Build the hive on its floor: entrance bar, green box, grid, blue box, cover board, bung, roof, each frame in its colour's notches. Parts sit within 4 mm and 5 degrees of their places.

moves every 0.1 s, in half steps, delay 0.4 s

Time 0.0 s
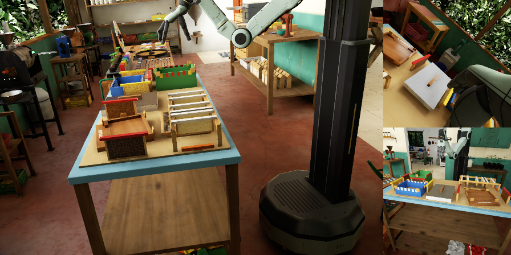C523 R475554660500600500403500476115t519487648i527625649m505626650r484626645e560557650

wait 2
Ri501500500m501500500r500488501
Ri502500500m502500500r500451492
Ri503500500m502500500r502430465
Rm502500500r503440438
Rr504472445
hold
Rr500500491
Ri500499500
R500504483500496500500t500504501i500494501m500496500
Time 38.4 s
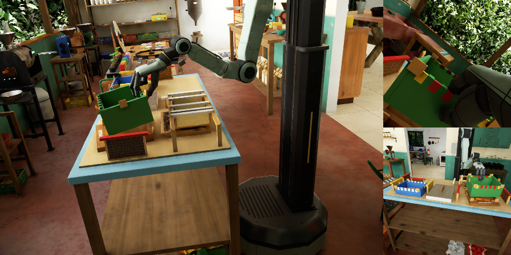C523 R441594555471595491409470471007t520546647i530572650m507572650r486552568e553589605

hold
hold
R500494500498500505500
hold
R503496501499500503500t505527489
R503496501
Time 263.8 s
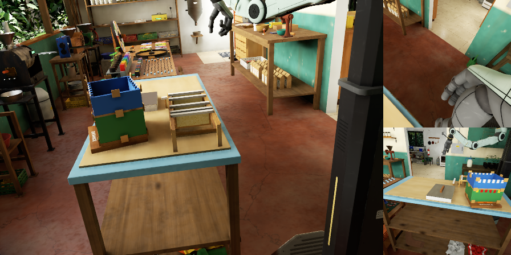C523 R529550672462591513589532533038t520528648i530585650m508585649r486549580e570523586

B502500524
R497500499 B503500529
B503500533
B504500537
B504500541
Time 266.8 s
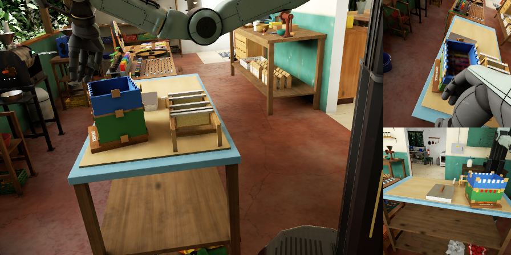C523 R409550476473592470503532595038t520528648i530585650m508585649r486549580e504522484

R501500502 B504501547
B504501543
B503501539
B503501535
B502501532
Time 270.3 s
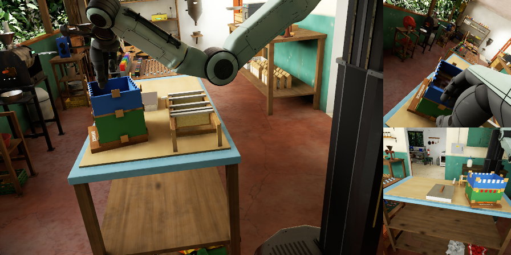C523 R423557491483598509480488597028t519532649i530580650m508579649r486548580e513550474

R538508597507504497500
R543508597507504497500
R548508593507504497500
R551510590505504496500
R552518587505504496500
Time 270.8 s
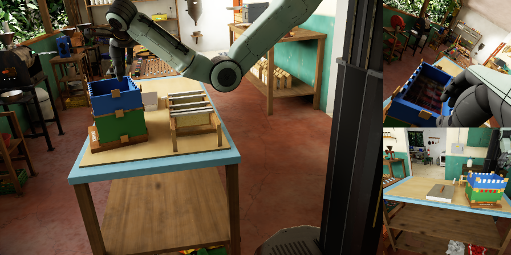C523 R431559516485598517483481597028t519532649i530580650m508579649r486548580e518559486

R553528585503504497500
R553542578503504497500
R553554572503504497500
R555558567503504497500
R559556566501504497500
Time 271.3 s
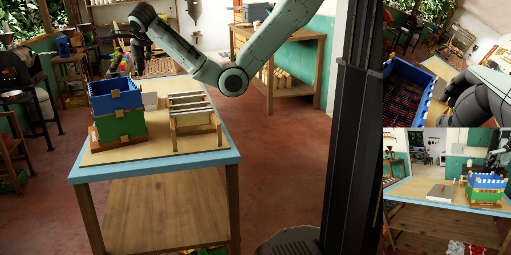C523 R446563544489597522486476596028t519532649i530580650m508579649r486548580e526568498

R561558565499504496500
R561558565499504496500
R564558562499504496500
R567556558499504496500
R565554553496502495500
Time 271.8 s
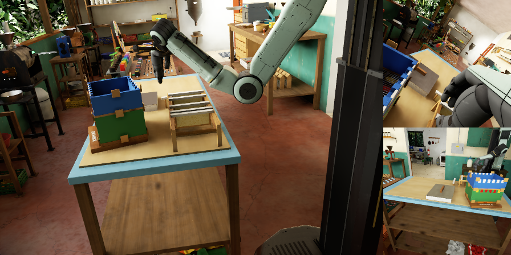C523 R461577564492597523488476596028t519532649i530580650m508579649r486548580e541578506

R561550550494502496500
R548540537494504496500
R533526524495502498500
R515514511
hold
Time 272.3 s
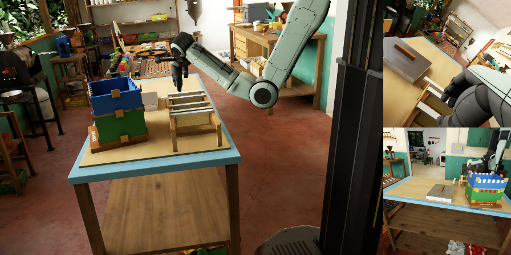C523 R479593580497598520490480597028t519532649i530580650m508579649r486548580e556585510

hold
R500498500
R500502500
R502516499
R502532499
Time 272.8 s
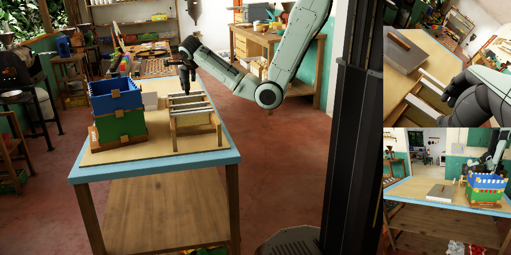C523 R485598584498599517491483598028t519532649i530580650m508579649r486548580e562587511

R502536499
R502532499
R499520498
hold
R500500500
Rt500503500m500499501
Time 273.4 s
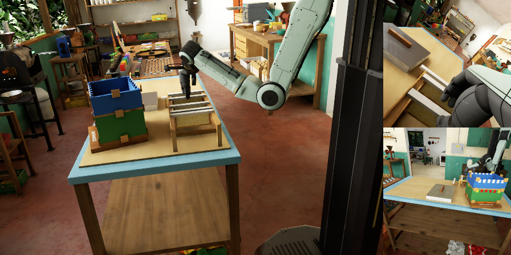C523 R485604584499599517491483598028t519532649i530580650m508579649r486548580e564588510

Rt500506500i500496501m500496501
Ri500496500m500495500
Rt500505500i500495500m500494500
Rt500505500i500494500m500494500
Rt500505500m500494500
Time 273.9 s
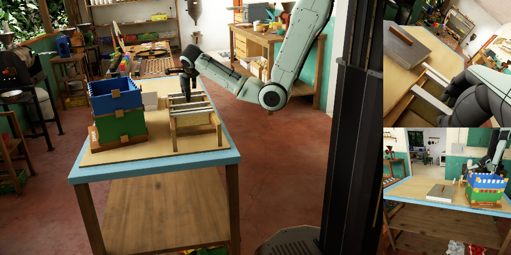C523 R485606584498599517491483598026t519534649i530580650m508579650r486548580e565588510

Rt500500499i500494500m500500499
Rt500505498i500498499m500497498r500500499
Rt501510497i499497498m500495497r500500497
Rt502515496i499497498m500493498r500500496
Ri499496498
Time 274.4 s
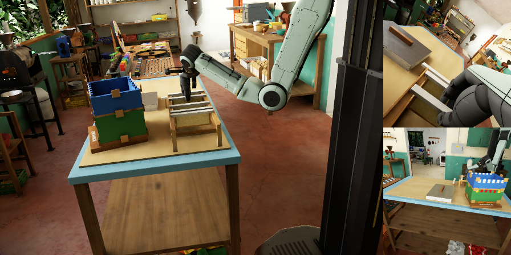C523 R485606584498598517491483598015t519539650i531573651m508573651r486548580e565588510

Rr500500496
Ri499494498
Rt501512497r500500497
Rr500501497
R500498500t501514496m499493497r500501497
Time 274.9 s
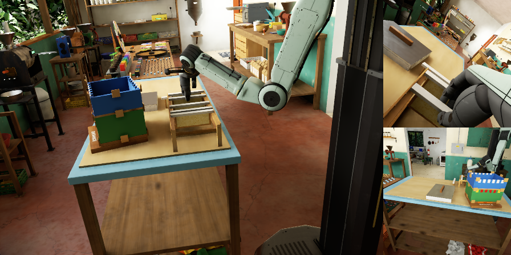C523 R485606584498599517491483598013t520540649i530573650m509572650r486548576e565588510

R500486500t501517495i499493498m499492497r500501497
R500474500i499492498r500501497
R500470500
R500468500m499492496r500501498
R500468500
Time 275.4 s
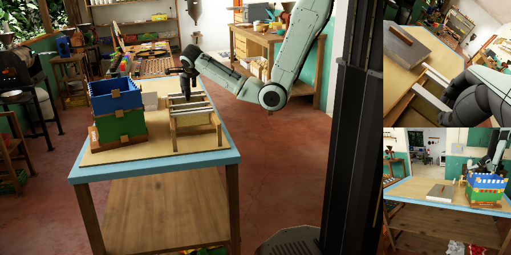C523 R485606584499599517491483598013t520540649i530573650m508572650r486549571e565588510

R500468500
R500468500
R497464499
R489452498
R475438496499498498500
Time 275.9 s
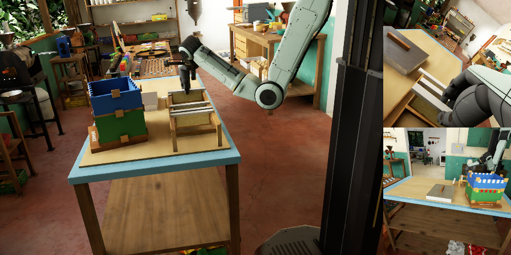C523 R485598584498598517491483598013t520540649i530573650m508572650r486551568e562587511

R454430496499496498500
R435428492498494501500
R426428489498494501500
R427426489498494501500
R427426489498492501500
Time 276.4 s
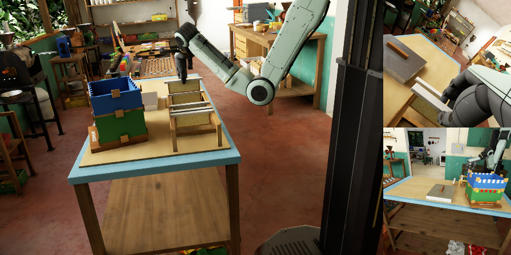C523 R481584584499599517490483598013t520540649i530572650m508572650r486551568e555584514

R428426491500492500500
R427428489500494500500
R424432486498494501500
R417446484498492501500t500517494m500493497r500501500
R409464480498492501500
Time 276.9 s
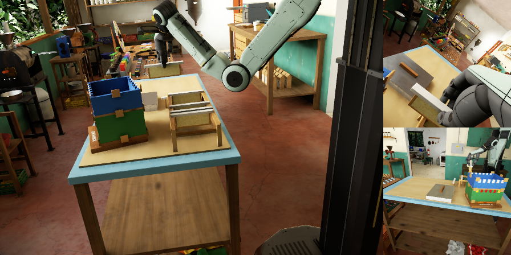C523 R462564581498599515484484597013t520540649i530572650m508572650r486551568e534571519

R404484478498492501500
R399498476499490503500
R399506476499490503500
R403512474499490503500
R412526475499492503500
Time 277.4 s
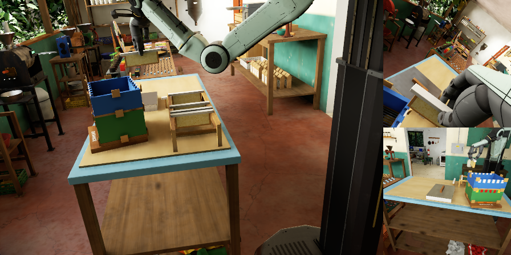C523 R439550577498599514477486596013t519540649i530572650m508572650r486552568e516553521

R424538479499492503500
R445538484
R466532489501496502500
R483518496
hold
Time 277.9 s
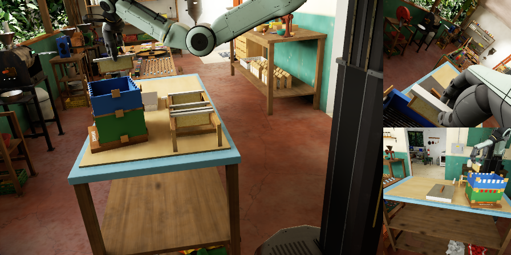C523 R415553571497599512470488595013t519540648i530572650m508572650r486552568e505537518

hold
hold
hold
hold
R499516498
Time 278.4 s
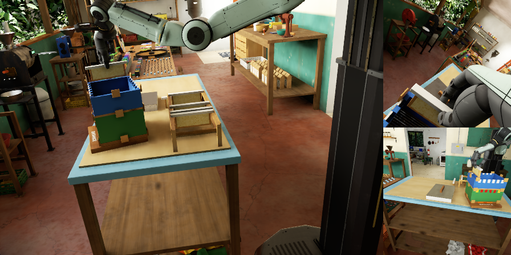C523 R406559568497599512467488594013t519540648i530572650m508572650r486552568e502532516

R500534496
R500550496505500502500
R500554496510500505500
R502546495512498504500
R500528496510498505500
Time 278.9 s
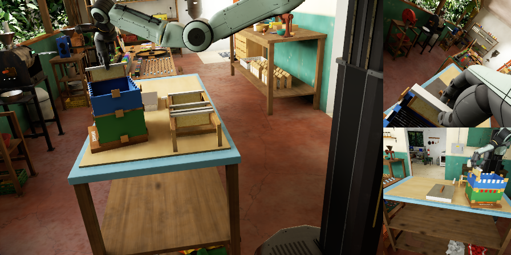C523 R406562568496599512467488594013t519540648i530572650m508572650r486552568e503532516

R502512499
R503504501503502501500
hold
R499500498500500500500
hold
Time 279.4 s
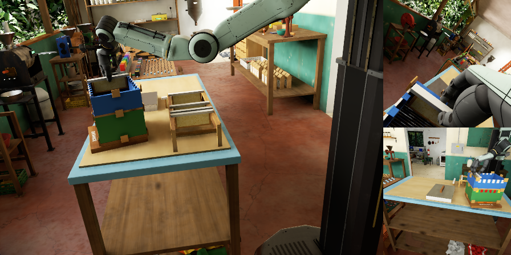C523 R406573567493598520467479592013t519540648i530572650m508572650r486552568e507541513

hold
R500502500500498500500
R501506502500496500500
R501510502
R500514500t501513496i499494498m500494498
Rt500504499i500498499m500498499
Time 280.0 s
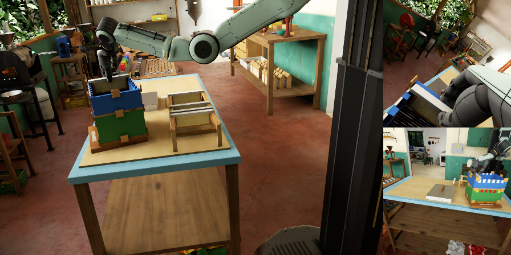C523 R406573567493598520468478592013t519540648i530572650m508572650r486552568e507542513

Rt500499500i500501500m500501500
hold
R500500500i500501500m500501500
Rt500499500i500501500m500501500
Rt500497500i500503500m500503500
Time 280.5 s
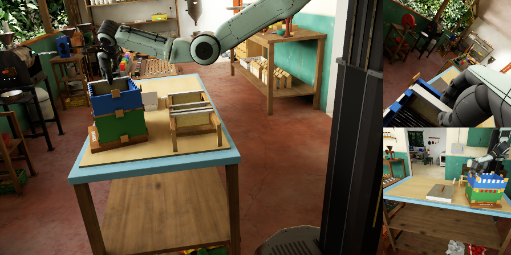C523 R406575567493598520466479592013t519540649i530572650m508572650r486552568e508543513

Rm500504500
hold
Rm500503500
hold
hold
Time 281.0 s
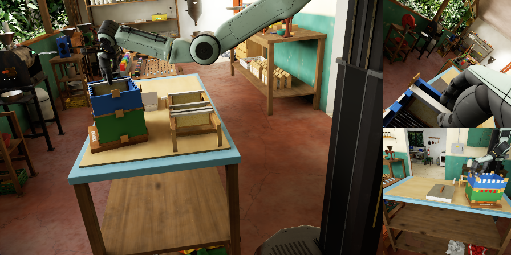C523 R406575567493598520466478592018t519537649i531575650m508574650r486552568e508543513

R507476506498500501500t500497500i500503500m500506501r500499503
R516452515498502501500r500499506
R537444537497504499500m500503500r500499506
R560452557495506498500m500499500r500499507
R573472571492508496500t501500500r500499505
R579496575492510496500r500498505
